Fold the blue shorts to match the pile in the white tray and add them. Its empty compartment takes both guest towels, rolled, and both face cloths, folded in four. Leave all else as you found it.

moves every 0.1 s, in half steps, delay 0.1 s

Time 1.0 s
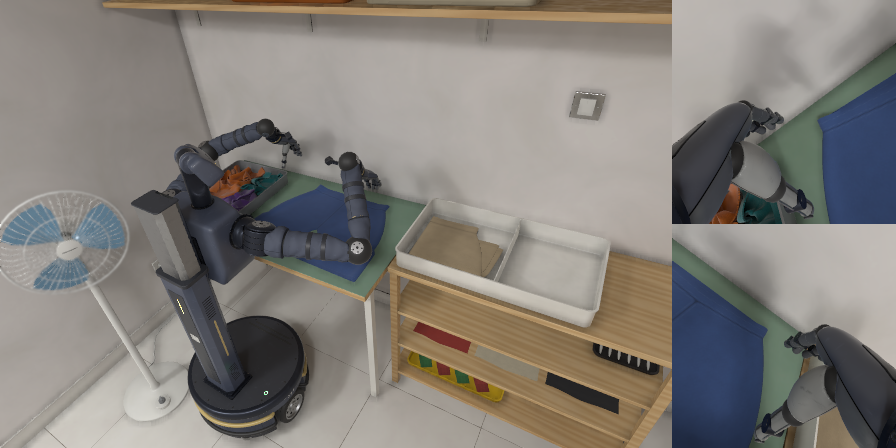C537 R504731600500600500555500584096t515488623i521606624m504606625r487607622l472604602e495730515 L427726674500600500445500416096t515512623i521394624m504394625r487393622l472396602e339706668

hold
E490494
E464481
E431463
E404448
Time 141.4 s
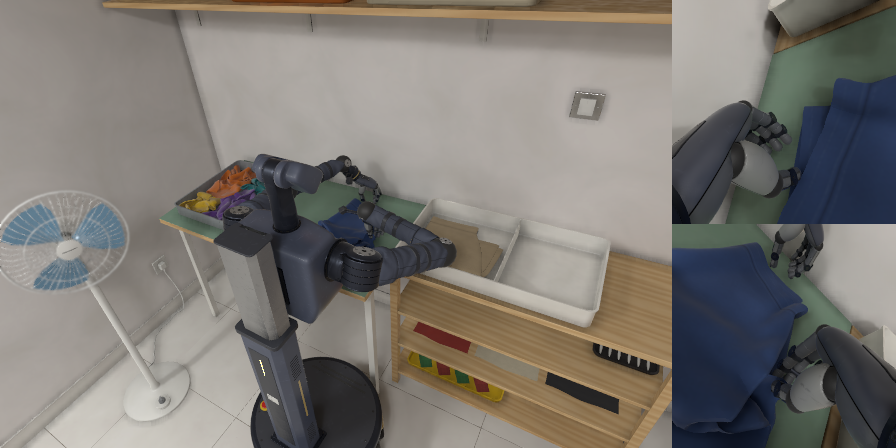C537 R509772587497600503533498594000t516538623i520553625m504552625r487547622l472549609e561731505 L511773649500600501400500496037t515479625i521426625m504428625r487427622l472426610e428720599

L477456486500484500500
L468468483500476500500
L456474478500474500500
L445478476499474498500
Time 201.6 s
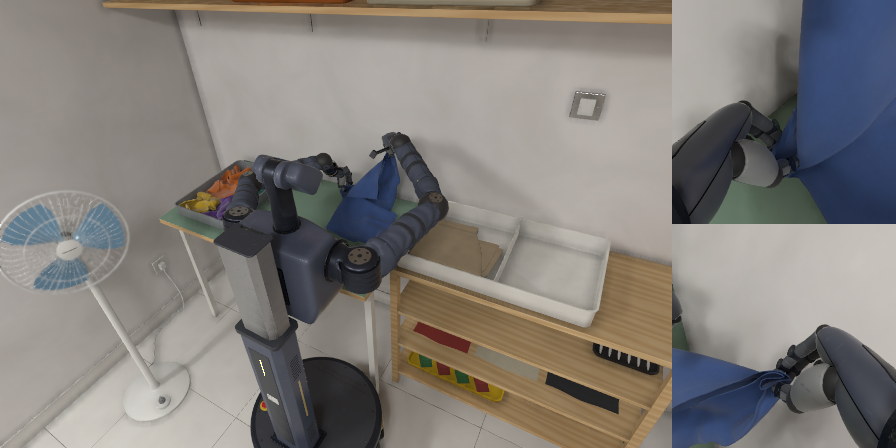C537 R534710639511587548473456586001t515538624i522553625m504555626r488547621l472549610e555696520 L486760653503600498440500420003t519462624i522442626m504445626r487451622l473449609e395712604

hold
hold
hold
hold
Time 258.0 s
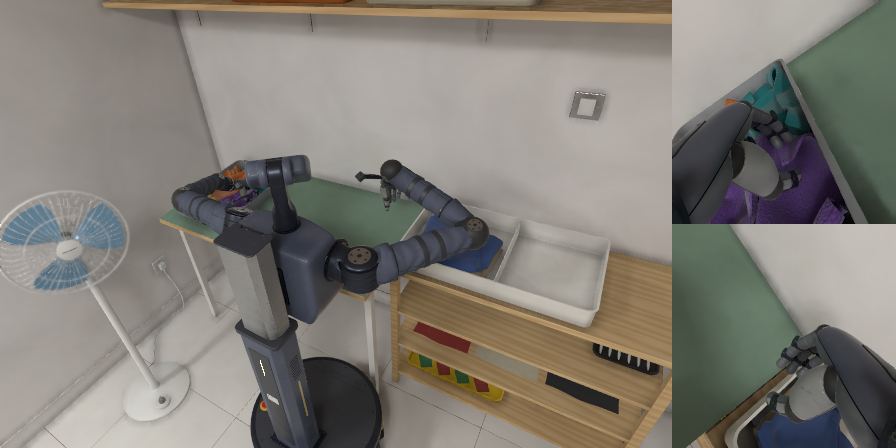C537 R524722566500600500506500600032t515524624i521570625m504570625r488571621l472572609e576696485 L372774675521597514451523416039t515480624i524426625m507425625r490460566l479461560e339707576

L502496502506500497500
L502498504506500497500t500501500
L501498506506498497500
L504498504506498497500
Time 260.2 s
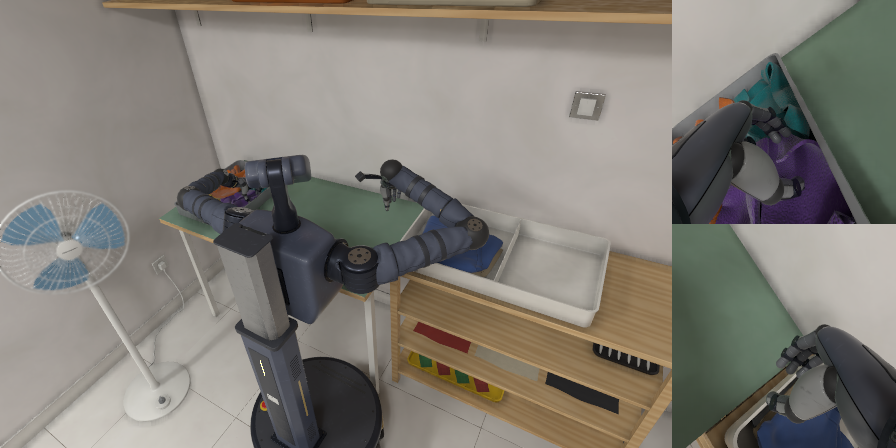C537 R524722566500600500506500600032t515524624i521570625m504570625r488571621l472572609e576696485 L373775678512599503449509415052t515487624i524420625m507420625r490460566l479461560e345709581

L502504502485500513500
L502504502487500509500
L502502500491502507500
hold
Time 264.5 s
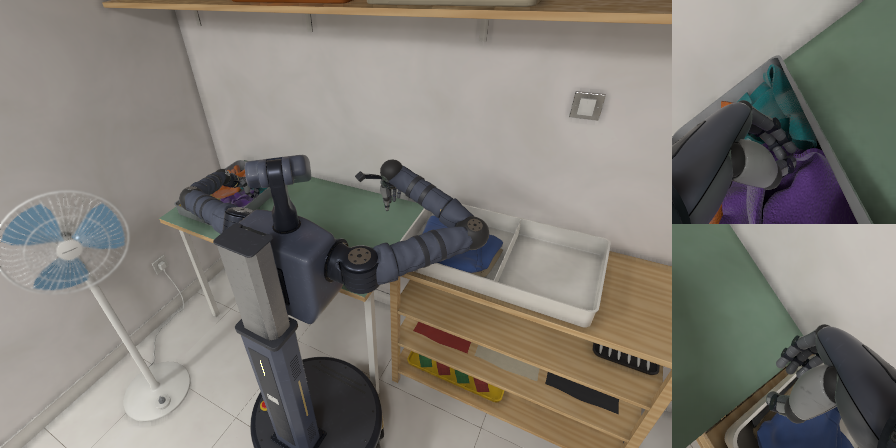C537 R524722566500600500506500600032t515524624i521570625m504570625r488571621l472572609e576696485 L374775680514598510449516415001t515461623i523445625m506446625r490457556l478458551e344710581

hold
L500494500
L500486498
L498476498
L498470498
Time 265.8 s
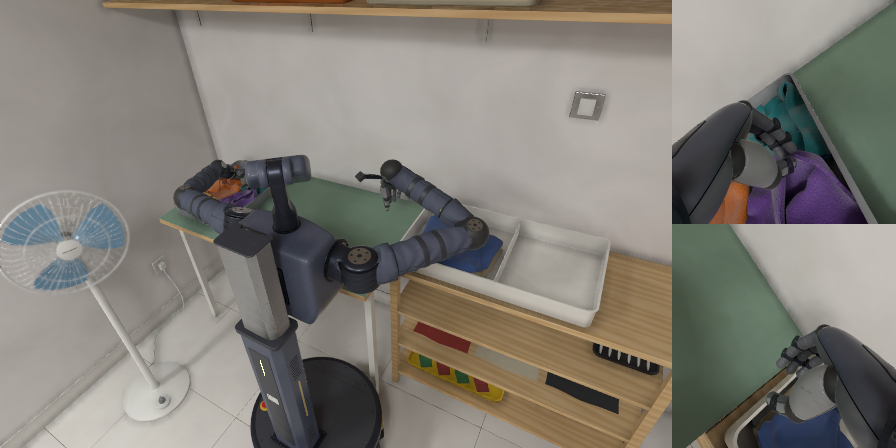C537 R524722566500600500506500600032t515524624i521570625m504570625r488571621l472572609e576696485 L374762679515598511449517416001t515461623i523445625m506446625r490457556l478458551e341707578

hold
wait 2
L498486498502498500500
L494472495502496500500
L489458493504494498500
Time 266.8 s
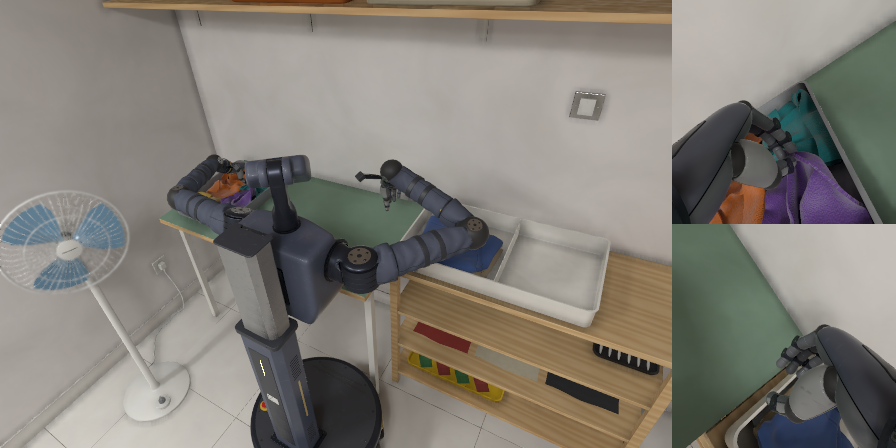C537 R524722566500600500506500600032t515524624i521570625m504570625r488571621l472572609e576696485 L371750678515598516455521413000t515461623i523445625m506446625r490457556l478458551e336703572

L491446493506492499500
L491446491506492499500
L493446491504492498500
L495446491504494498500
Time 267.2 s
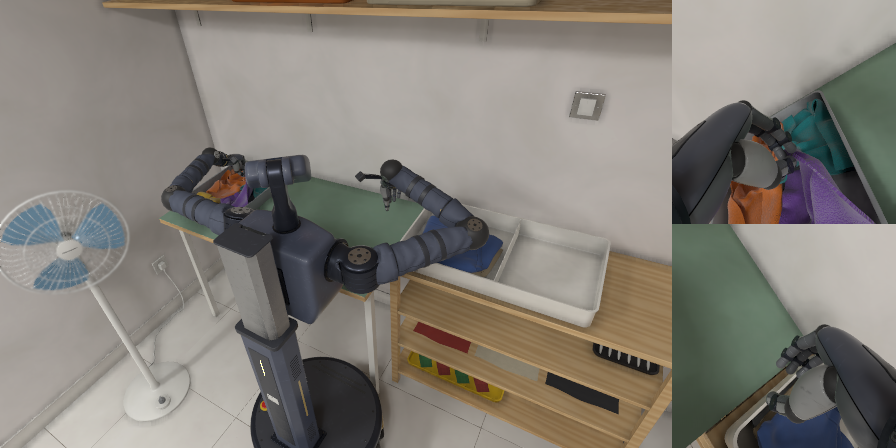C537 R524722566500600500506500600032t515524624i521570625m504570625r488571621l472572609e576696485 L369740676514597520460524412000t515461623i523445625m506447624r490457556l478458551e334701569

L495446491506494497500
L495448491509492495500
L497446492509492495500
L497446492509494495500e489502489
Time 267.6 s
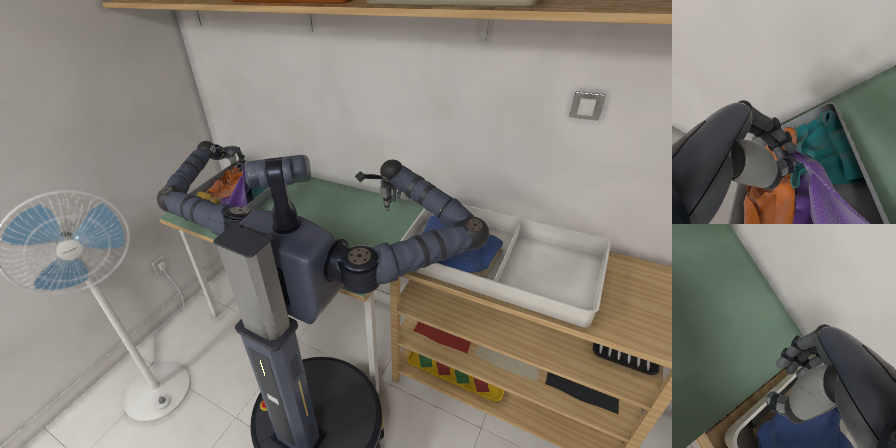C537 R524722566500600500506500600032t515524624i521570625m504570625r488571621l472572609e576696485 L368728675516595525466529411000t515461623i523445625m506447624r490457556l478458551e331699565

L497446492509494495500t501492497
L495446493509494495500
L495448493508492497500
L497446492509492495500
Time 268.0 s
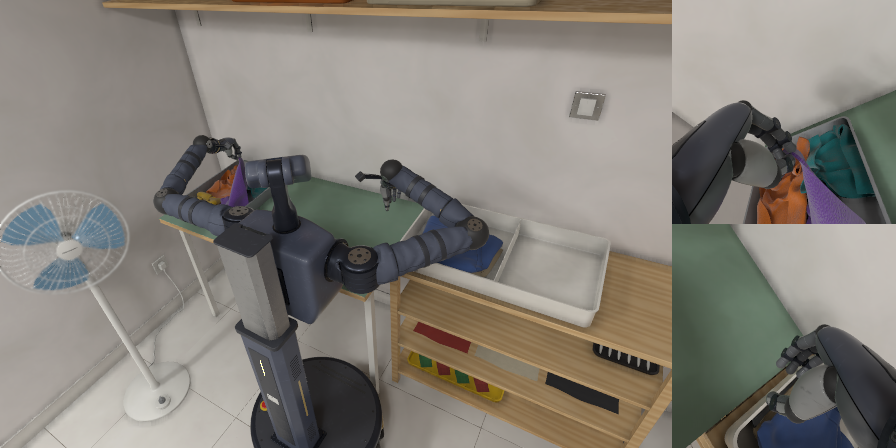C537 R524722566500600500506500600032t515524624i521570625m504570625r488571621l472572609e576696485 L367715673518593533472537411000t515459622i523445625m506450623r490457556l478458551e330699562

L497446492509494495500
L497446494509494495500
L497446494509492495500
L499446494509492495500
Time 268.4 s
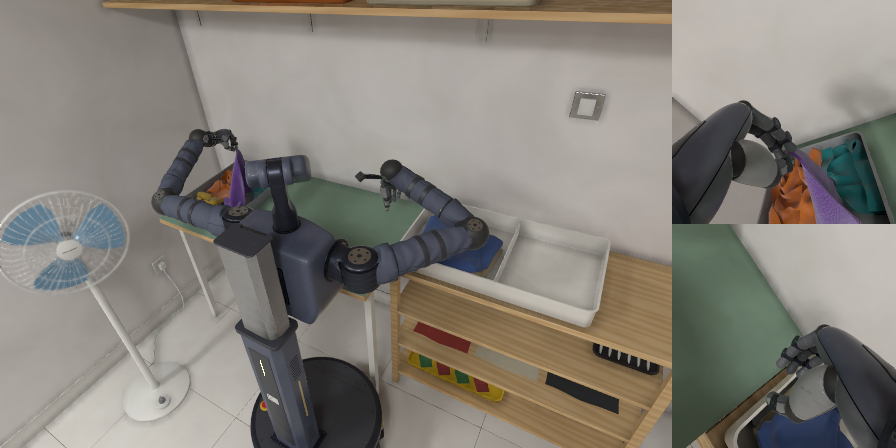C537 R524722566500600500506500600032t515524624i521570625m504570625r488571621l472572609e576696485 L366705672519590539478543413000t515459622i523445625m506450623r490457556l478458551e329699561

L499448494509494495500
L500458496506496497500
L498472498504496498500
L500486500
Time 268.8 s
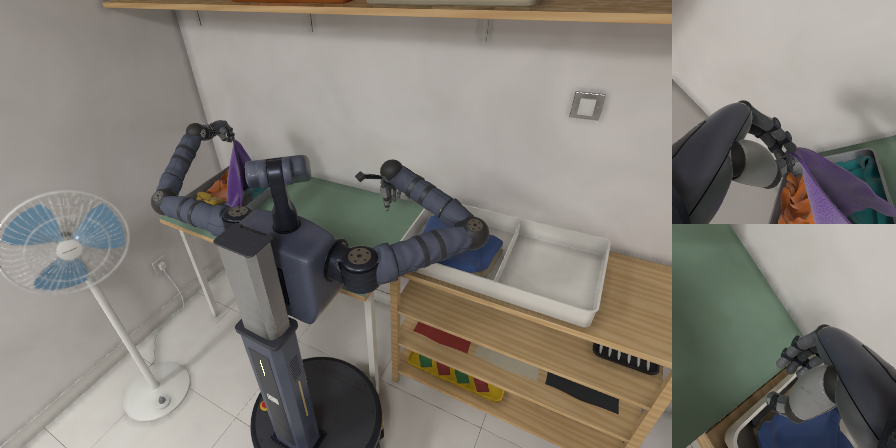C537 R524722566500600500506500600032t515524624i521570625m504570625r488571621l472572609e576696485 L366694671520587545483549414000t515458622i523445625m506450623r490457556l478458551e329699560

L500494500
hold
hold
hold
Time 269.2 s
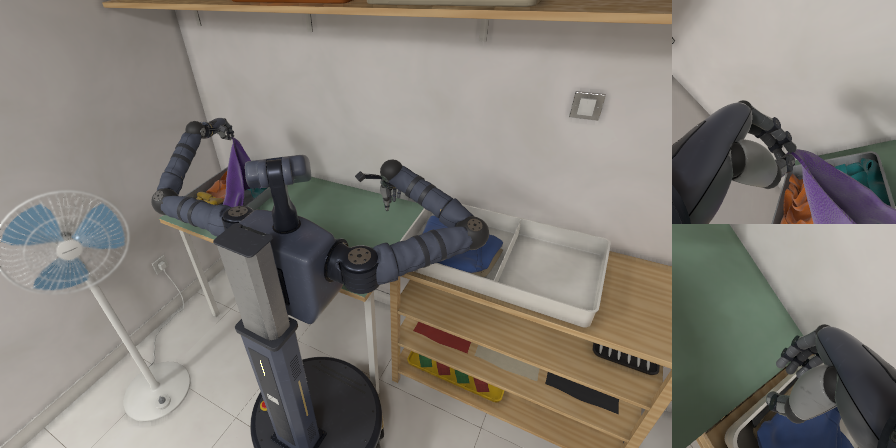C537 R524722566500600500506500600032t515524624i521570625m504570625r488571621l472572609e576696485 L366692671520586546484549414000t515458622i523445625m506450623r490457556l478458551e329699561

hold
hold
hold
hold
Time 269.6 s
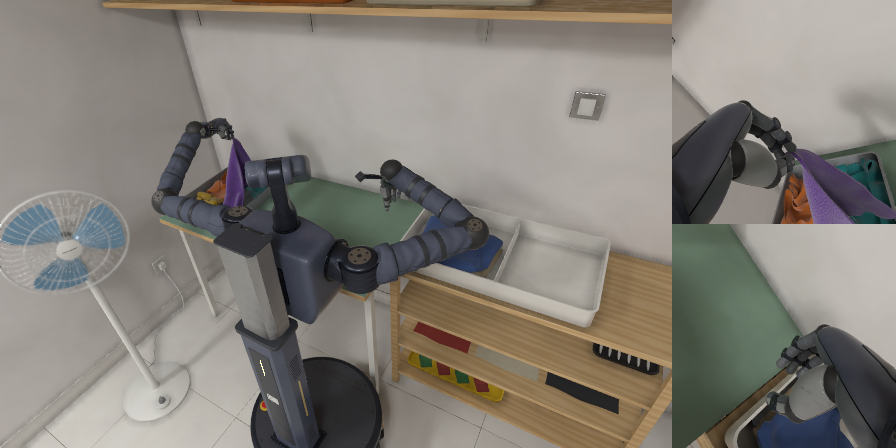C537 R524722566500600500506500600032t515524624i521570625m504570625r488571621l472572609e576696485 L366692671520586546484549414000t515458622i523445625m506450623r490457556l478458551e329699561

hold
hold
hold
hold
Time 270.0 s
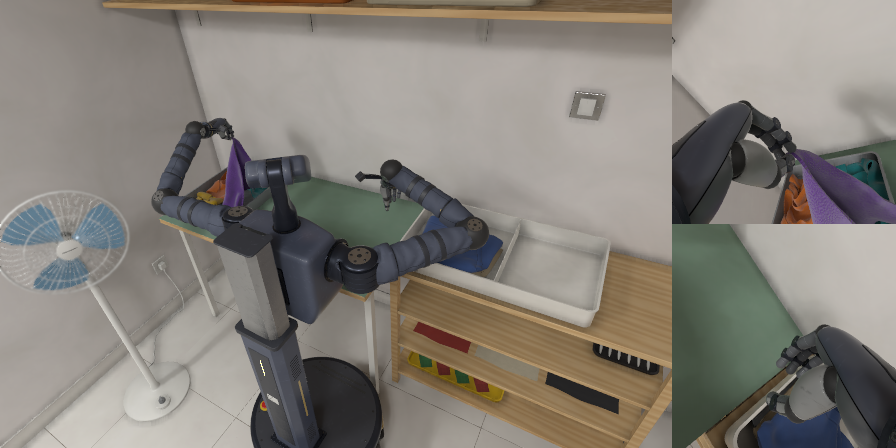C537 R524722566500600500506500600032t515524624i521570625m504570625r488571621l472572609e576696485 L365692671520586546484549414000t515458622i523445625m506450623r490457556l478458551e329699561

hold
hold
hold
hold
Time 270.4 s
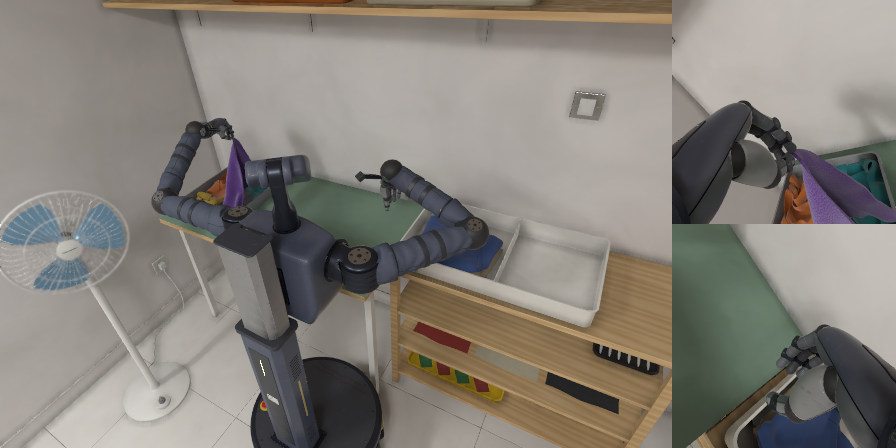C537 R524722566500600500506500600032t515524624i521570625m504570625r488571621l472572609e576696485 L365692671520586546484549414000t515458622i523445625m506450623r490457556l478458551e329699561

hold
hold
hold
hold
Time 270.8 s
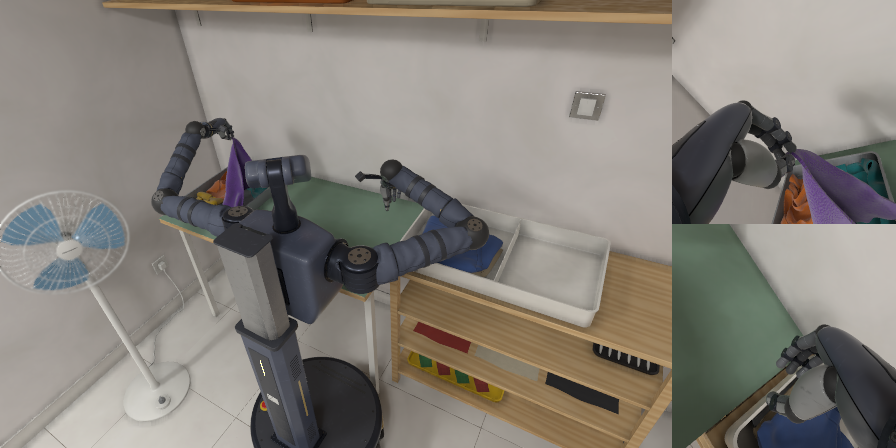C537 R524722566500600500506500600032t515524624i521570625m504570625r488571621l472572609e576696485 L365692671520586546484549414000t515458622i523445625m506450623r490457556l478458551e329699561

hold
hold
hold
hold
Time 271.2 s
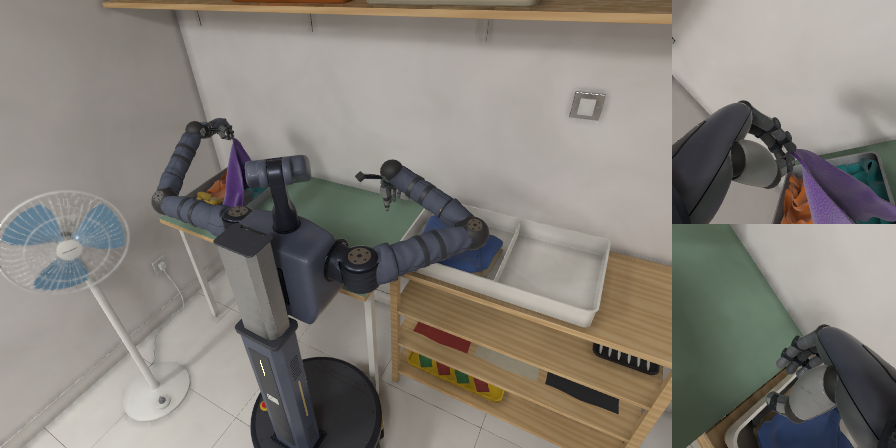C537 R524722566500600500506500600032t515524624i521570625m504570625r488571621l472572609e576696485 L365692671520586546484549414000t515458622i523445625m506450623r490457556l478458551e329699561

hold
hold
hold
hold
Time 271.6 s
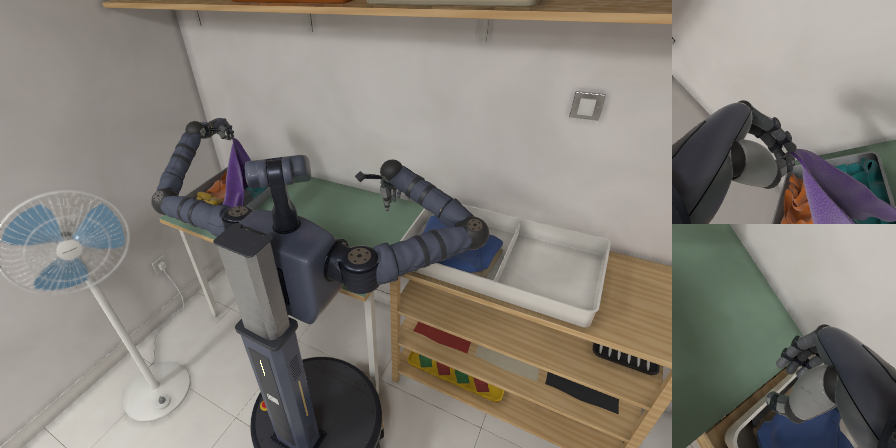C537 R524722566500600500506500600032t515524624i521570625m504570625r488571621l472572609e576696485 L365692671520586546484549414000t515458622i523445625m506450623r490457556l478458551e329699561

hold
hold
hold
hold
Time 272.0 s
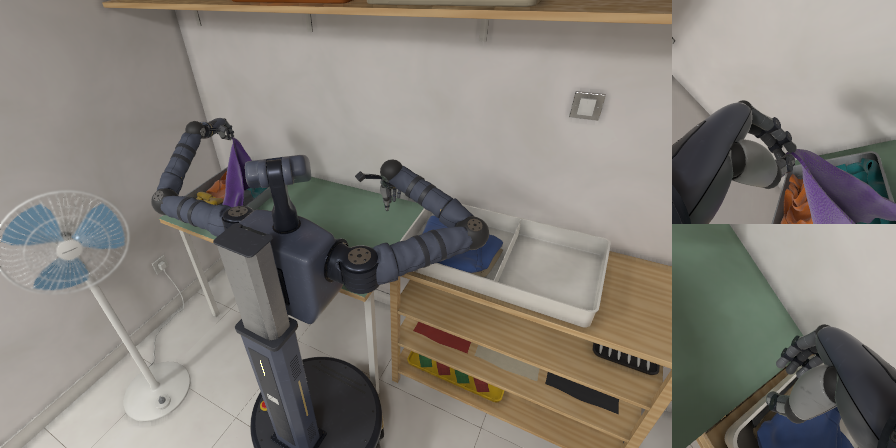C537 R524722566500600500506500600032t515524624i521570625m504570625r488571621l472572609e576696485 L366692671520586546484549414000t515458622i523445625m506450623r490457556l478458551e329699561

hold
hold
hold
hold
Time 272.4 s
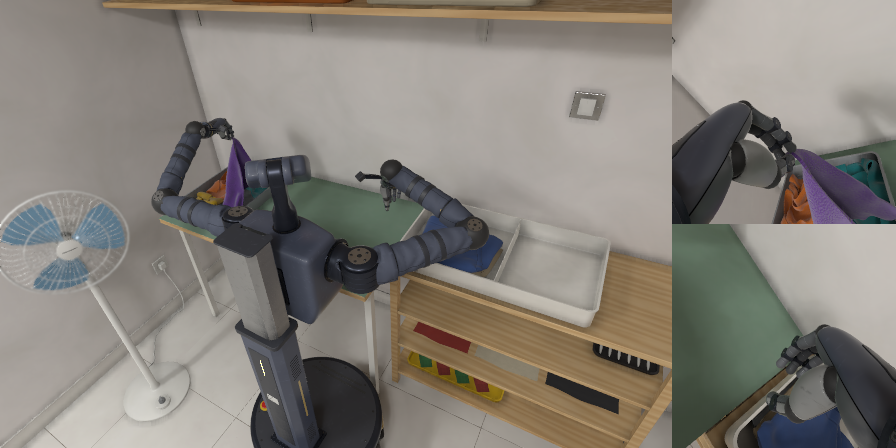C537 R524722566500600500506500600032t515524624i521570625m504570625r488571621l472572609e576696485 L366692671520586546484549414000t515458622i523445625m506450623r490457556l478458551e329699561

hold
hold
hold
hold
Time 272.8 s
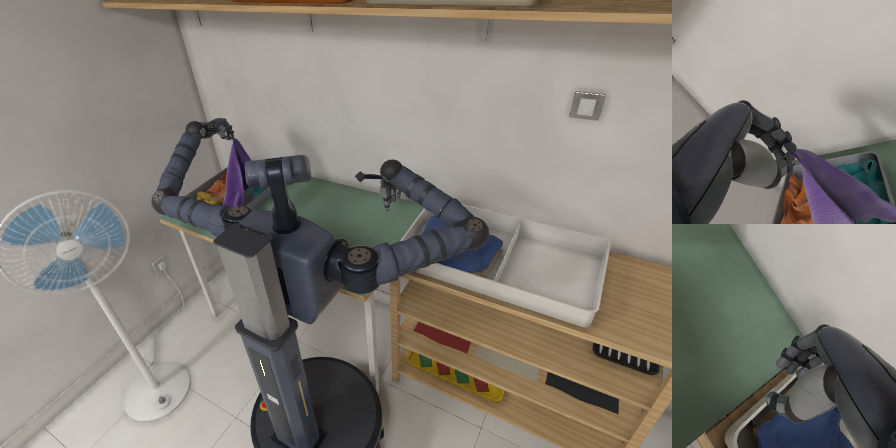C537 R524722566500600500506500600032t515524624i521570625m504570625r488571621l472572609e576696485 L366692671520586546484549414000t515458622i523445625m506450623r490457556l478458551e329699561

hold
hold
hold
hold
hold
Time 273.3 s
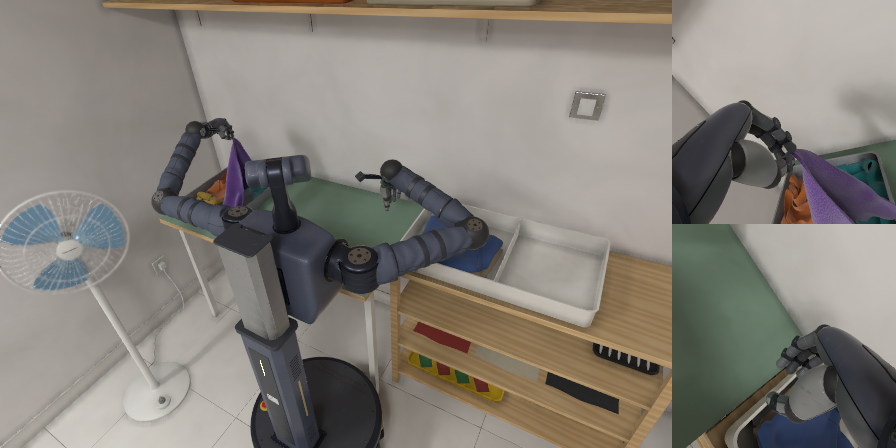C537 R524722566500600500506500600032t515524624i521570625m504570625r488571621l472572609e576696485 L366692671520586546484549414000t515458622i523445625m506450623r490457556l478458551e329699561

hold
hold
hold
hold
hold
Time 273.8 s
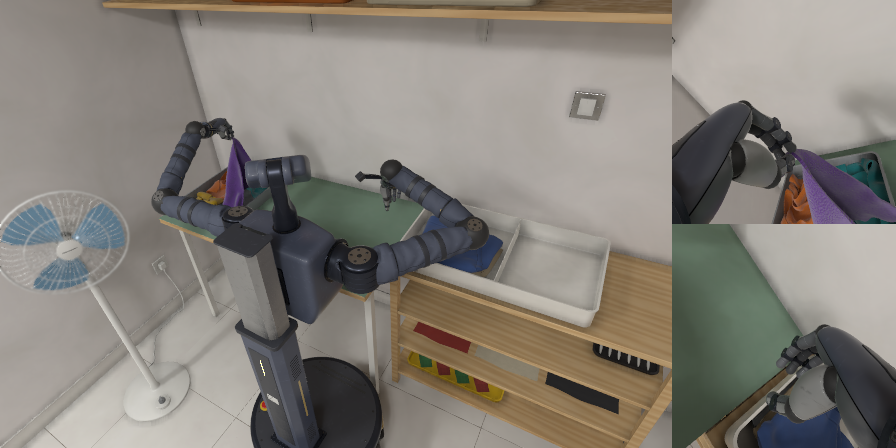C537 R524722566500600500506500600032t515524624i521570625m504570625r488571621l472572609e576696485 L366692671520586546484549414000t515458622i523445625m506450623r490457556l478458551e329699561

hold
hold
hold
hold
hold
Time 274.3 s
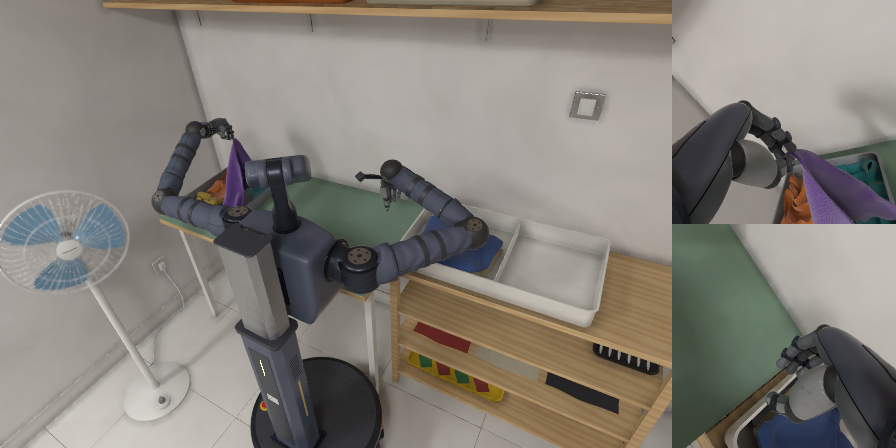C537 R524722566500600500506500600032t515524624i521570625m504570625r488571621l472572609e576696485 L365692671520586546484549414000t515458622i523445625m506450623r490457556l478458551e329699561

hold
hold
L504484496502500500500
L509466493504500500500
L515448491504502500500
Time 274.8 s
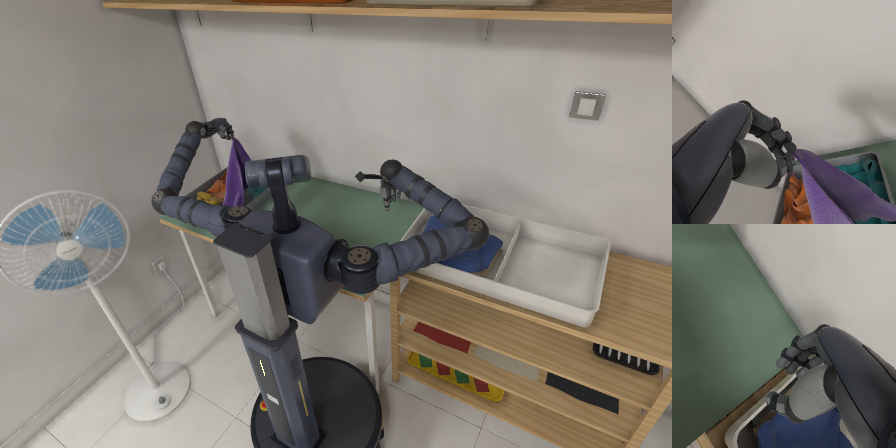C537 R524722566500600500506500600032t515524624i521570625m504570625r488571621l472572609e576696485 L366691671520586547484550415000t515458622i523445625m506450623r490457556l478458551e329699561

L519436490504502500500
L521432488506502501500
L523434488506502501500
L523438486506500501500
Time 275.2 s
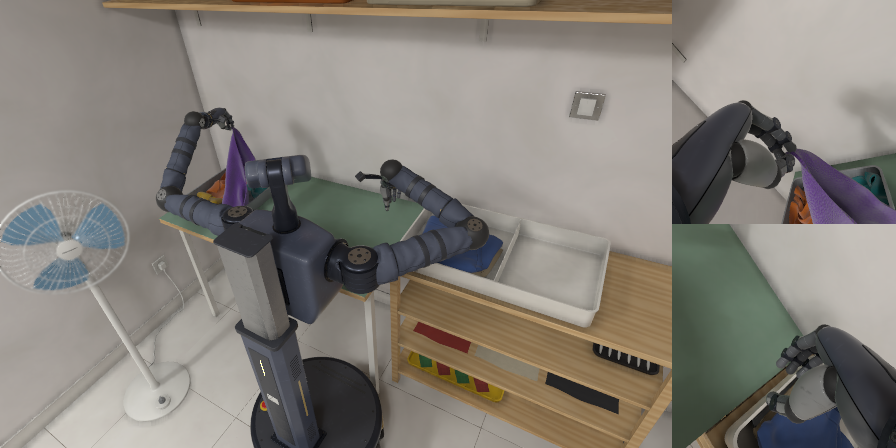C537 R524722566500600500506500600032t515524624i521570625m504570625r488571621l472572609e576696485 L370676669520584550483553417000t515458622i523444625m506450623r490457556l478458551e333699568

L525442486506500501500
L527448487504502500500
L529454487504502500500
L529464487506502501500
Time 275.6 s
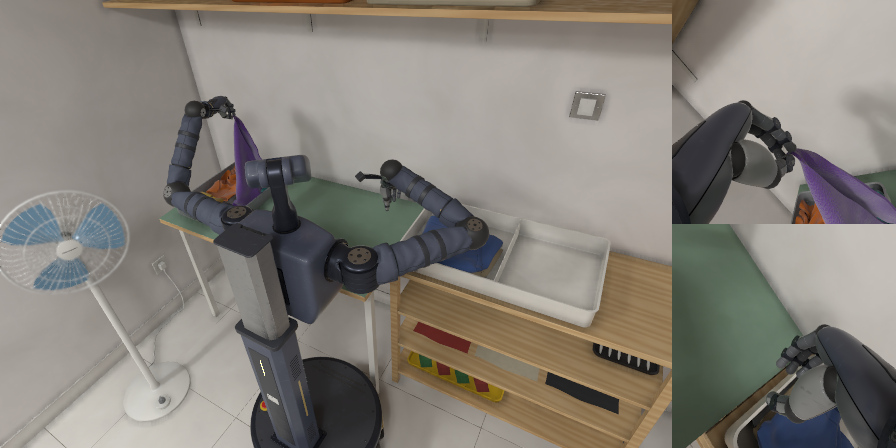C537 R524722566500600500506500600032t515524624i521570625m504570625r488571621l472572609e576696485 L375666666520583553482556419000t515458622i523444625m506450623r490457556l478458551e337698573

L531474487506502501500
L532484485504502500500
L534492485504504500500
L534496485504506500500
